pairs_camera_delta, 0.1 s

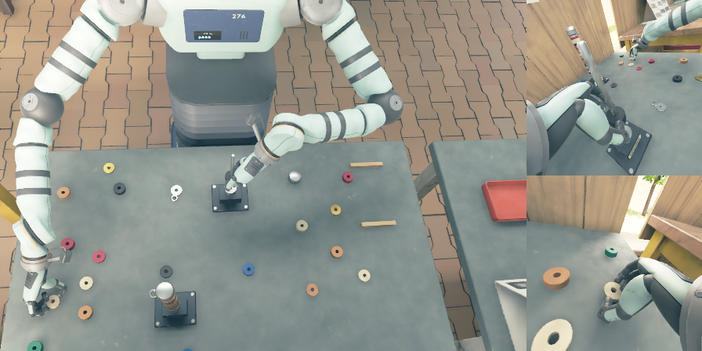R -507 311 1070, 30 63 71, -56 72 -41, 18, tips 15 17 90, 14 59 91, 5 37 63. L -83 4 1104, -51 18 84, 42 -80 42, 16, tips 14 -19 91, 14 -58 92, 5 -38 53. Base. Camera 1142, 10 -43 -90

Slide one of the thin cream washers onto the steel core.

R: position x=+0 y=+1 z=+2 rotation rx=+0.1 ry=+0.0 rz=+0.0 grip=-16 thumb thumb_x=+0 thumb_y=+8 thumb_z=-2 index index_x=+2 index_y=-9 index_z=-3 middle middle_x=+0 middle_y=+0 middle_z=-2 | L: position x=-4 y=+15 z=+31 rotation rx=-0.1 ry=+0.0 rz=-0.1 grip=-15 thumb thumb_x=+0 thumb_y=-6 thumb_z=-2 index index_x=+1 index_y=+9 index_z=-3 middle middle_x=+0 middle_y=+0 middle_z=+0 | base forward=+0 left=+0 turn_left=+0.0
